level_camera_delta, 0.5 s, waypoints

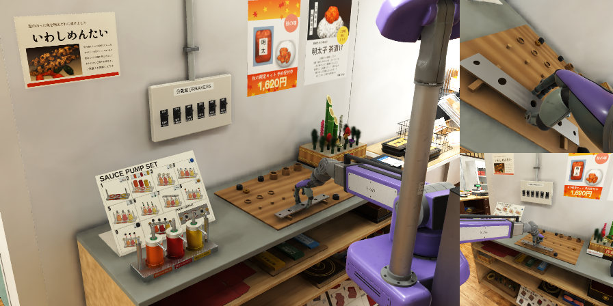R 303 892 1718, 0 100 0, -63 0 78, 34, tips 15 20 122, 24 70 123, 6 70 123, -8 29 70, -16 30 60. Base. Camera 925, 0 36 93, 100 0 0

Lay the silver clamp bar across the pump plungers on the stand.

R483469488500500500485t502528491i498483496m499486495r500499495l500500498 B500500500
